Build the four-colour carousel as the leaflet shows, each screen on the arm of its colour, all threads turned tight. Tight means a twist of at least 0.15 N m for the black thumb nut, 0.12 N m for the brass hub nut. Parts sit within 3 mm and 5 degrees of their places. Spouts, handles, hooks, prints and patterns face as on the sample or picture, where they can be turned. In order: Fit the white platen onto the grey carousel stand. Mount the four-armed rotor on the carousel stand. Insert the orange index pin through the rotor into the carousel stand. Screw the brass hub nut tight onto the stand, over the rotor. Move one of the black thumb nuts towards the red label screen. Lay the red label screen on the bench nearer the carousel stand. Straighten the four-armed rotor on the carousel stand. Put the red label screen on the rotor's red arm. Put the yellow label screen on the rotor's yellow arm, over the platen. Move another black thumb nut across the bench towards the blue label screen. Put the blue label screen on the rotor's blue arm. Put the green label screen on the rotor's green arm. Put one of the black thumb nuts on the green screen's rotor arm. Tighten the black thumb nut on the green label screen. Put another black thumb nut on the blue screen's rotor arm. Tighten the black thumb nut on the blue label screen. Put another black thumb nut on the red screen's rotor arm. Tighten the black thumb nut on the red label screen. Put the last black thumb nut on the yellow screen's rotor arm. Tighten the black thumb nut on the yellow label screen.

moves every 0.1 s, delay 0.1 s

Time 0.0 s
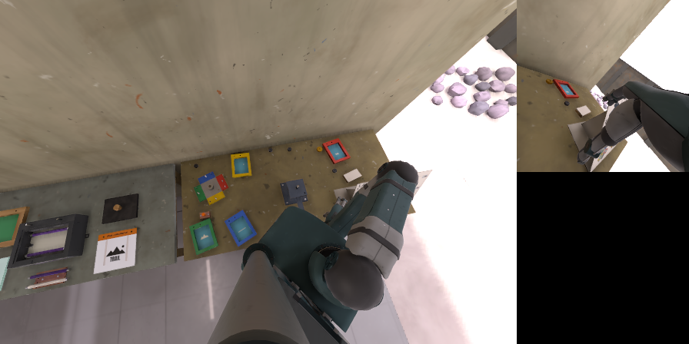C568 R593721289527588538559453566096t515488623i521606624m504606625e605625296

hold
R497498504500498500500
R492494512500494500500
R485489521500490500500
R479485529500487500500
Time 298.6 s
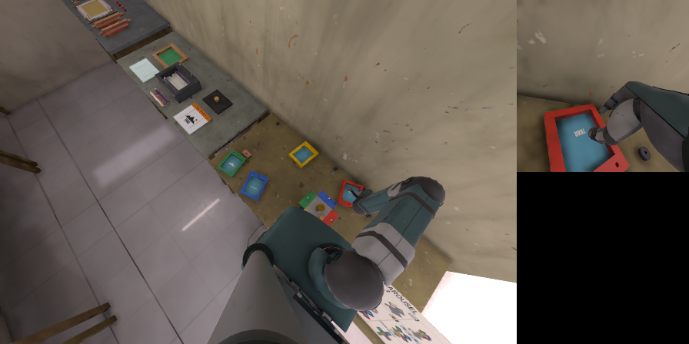C568 R652756317502593537596487526020t515522624i515572625m507543574e618623283

R509504491512514504500
R510505491512513504500
R510507492513513504500
R509509491513513504500
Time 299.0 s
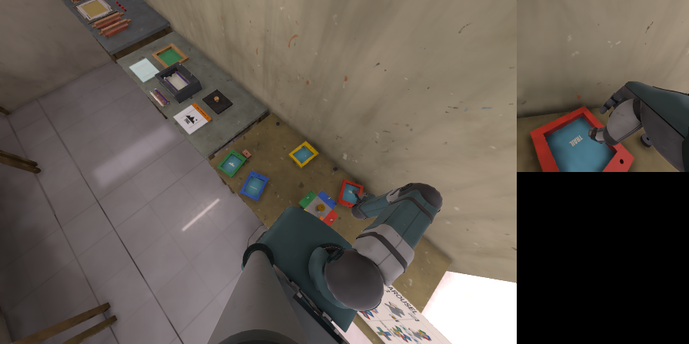C568 R656757315506585553599490505020t515522624i515572625m507543574e620628280

R509510491513513504500
R508509492512511504500
R507508493510509503500
R505506494507507502500
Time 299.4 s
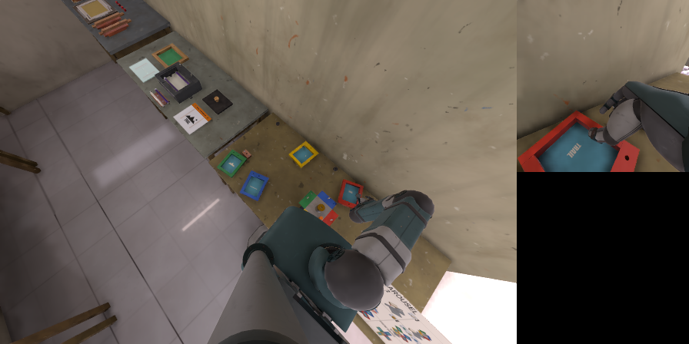C568 R659761312511574566599498486020t515522624i515572625m507543574e620636276

R504504496505505502500
R502502498
R501501499
hold
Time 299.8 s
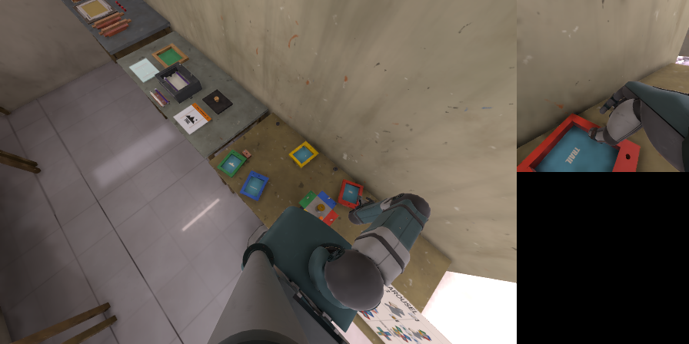C568 R661762311514570570598501480020t515522624i515572625m507543574e620639274

hold
R500507499501500499500t500503500i500496500
R500514499502501498500t501509499i501492499m500500499
R499515499t500503500i500497500m499500500
R500513499t501513497i502488497m500500499
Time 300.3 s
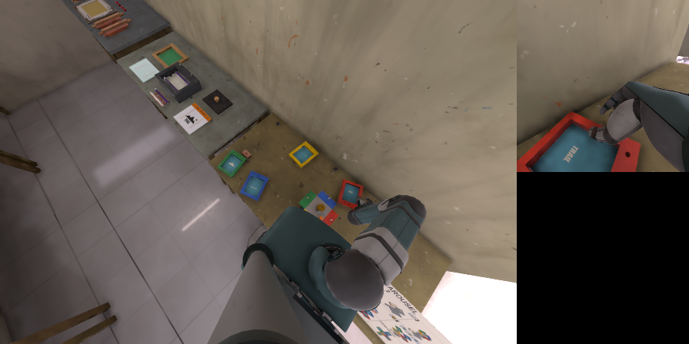C568 R661765311515569571598500480016t515525624i515568625m507543574e619643273

R500513500t500498501i500502501m500500501
R500511500t501510498i502490498m500500499
R500507499t498493502i499506502m500500501
Rt499495501
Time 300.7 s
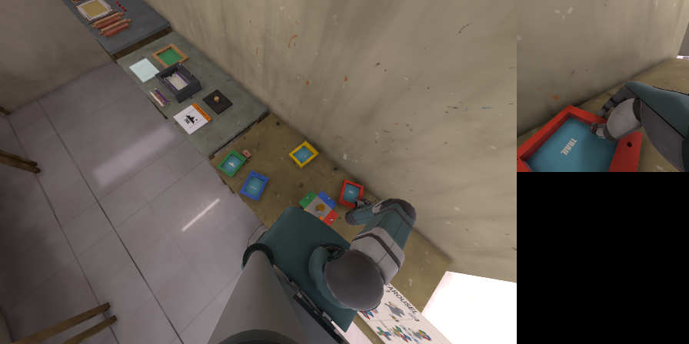C568 R661771311515569571598500480008t516530624i516564624m507543573e616649272

Rt498493501i498507501
Rt499505500i499497500
Rt500506500i500495500
Rt500507500
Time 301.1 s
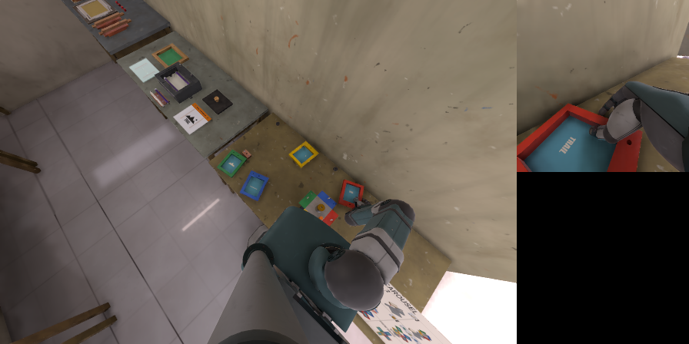C568 R661771311515569571598500479014t515526625i515567625m507543574e616650272

Rt501505500i501495500
Rt500501500i500498500
Rt501515495i502484495m500500499
Rt503529487i505471486m500500497
Rt505539479i508462478
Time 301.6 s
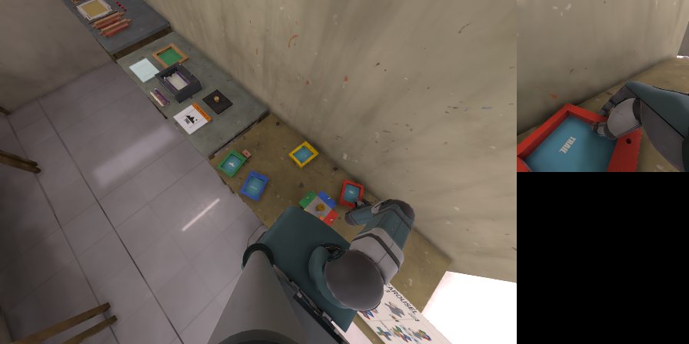C568 R661771311515569571598500479005t515533625i515562626m507543574e616650272

Rm500500497
Rt505538480i507462478m500500497
Rm500500497
Rm500500497
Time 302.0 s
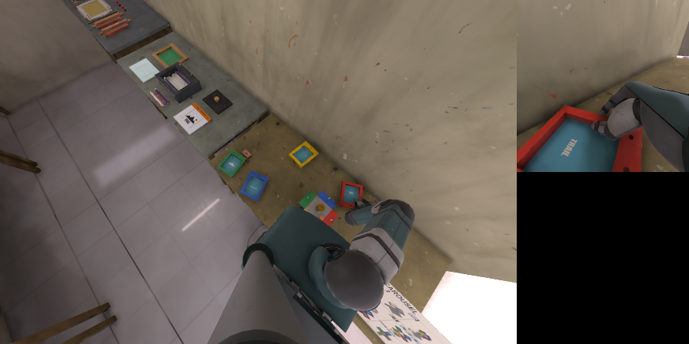C568 R661771311515569571598500479002t515535624i516561625m507544570e616650271

hold
Rm500500497
R500500501497498501500
R501499502494496501500
R501499504490494501500m500500497
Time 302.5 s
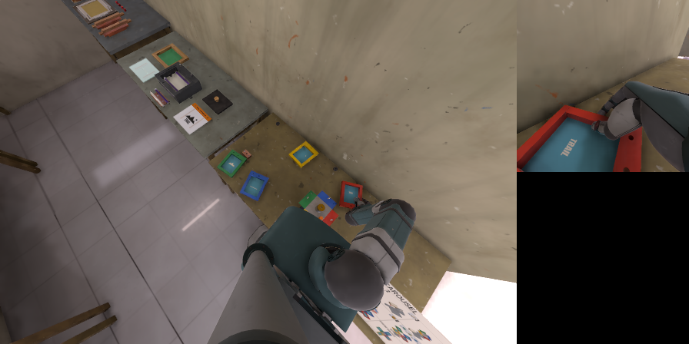C568 R661771311514571569598500481003t515535624i516561625m507544566e616649272

R502499505487492502500
R502499505486490502500
R502499506485489501500m500501499
R502499506485488501500
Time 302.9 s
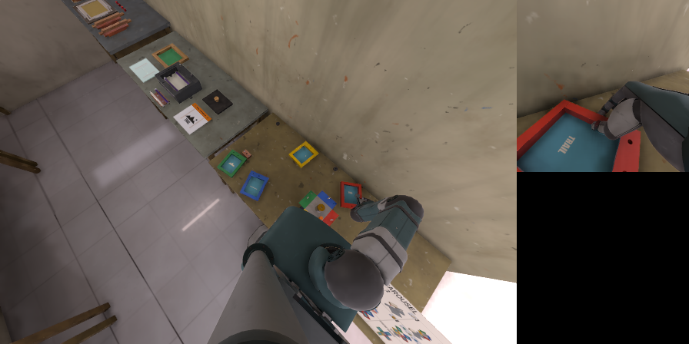C568 R661771312504583556600499493003t515535624i516561625m507544563e618643274

R501499506486487500500
R501499507487487499500
R501499507487486499500
R500499507487486498500
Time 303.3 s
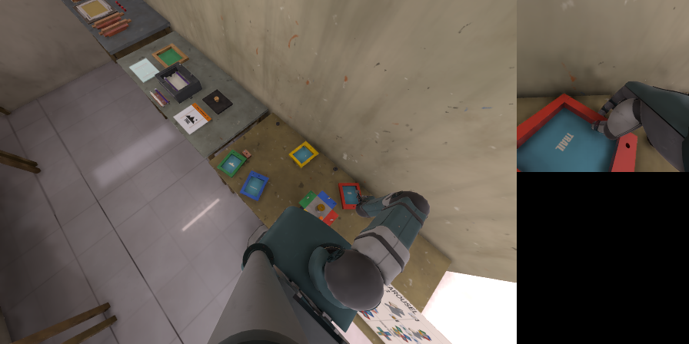C568 R662771314496592538599499512003t516535624i516561625m507545563e619638276

R499500508488486498500
R499500508489485497500
R499500508489485496500
R498500507490485496500
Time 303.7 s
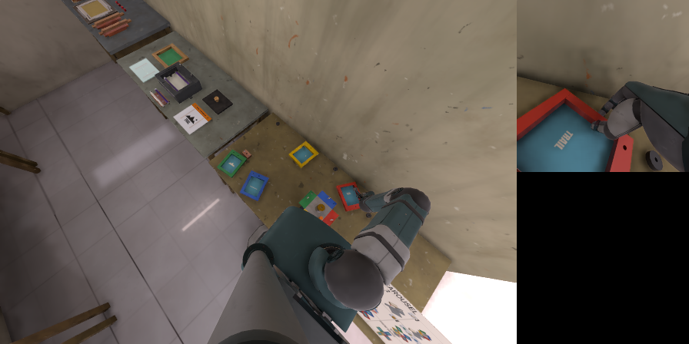C568 R661771317494598520594499534003t516535624i516560625m507545563e618636278

R497500507490485496500
R496500508490484495500
R496501508491484495500
R496501507492485494500
